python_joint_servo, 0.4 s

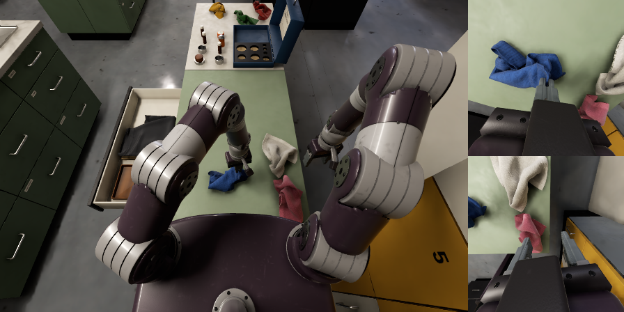R joints 20 30 20 111 0 18 -30, 384 -305 329, 0 0 -100, 17 -99 0, 61. L joints -31 55 16 92 0 16 45, 408 -18 218, 0 0 -100, 25 -97 0, 4. Torso joints 835. Base. Head 0 60. Camera 10 -2 1021, 50 0 -87, 0 -100 0
right.servo_j([0.344, 0.517, 0.355, 1.945, 0.003, 0.320, -0.521])
right.gripper.move(0.061)
left.servo_j([-0.538, 0.967, 0.287, 1.602, -0.006, 0.279, 0.793])
left.gripper.move(0.004)
torso.move(0.835)
base.move(0.000, 0.000, 0.000)
head.move(0.000, 1.049)

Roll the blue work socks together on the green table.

left.servo_j([-0.501, 1.010, 0.282, 1.551, 0.000, 0.285, 0.997])
left.gripper.move(0.000)
